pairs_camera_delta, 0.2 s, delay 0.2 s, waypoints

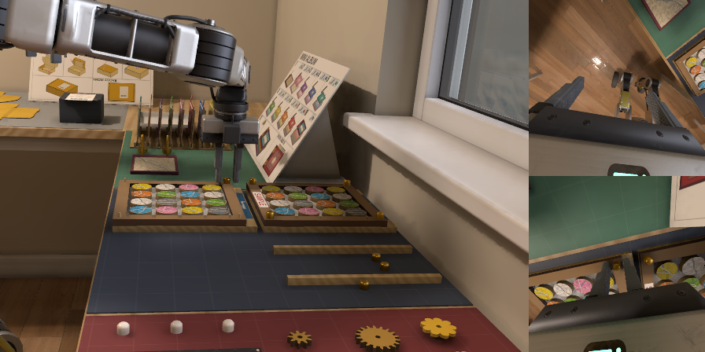R -76 0 1244, -7 96 27, 98 2 18, 24. L -461 -254 1272, -7 96 27, 68 25 -69, 110. Base. Camera 384, 7 -96 -27

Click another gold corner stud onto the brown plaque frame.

R: position x=+0 y=-8 z=-7 rotation rx=-0.1 ry=-0.3 rz=-0.2 | L: position x=+0 y=+0 z=+0
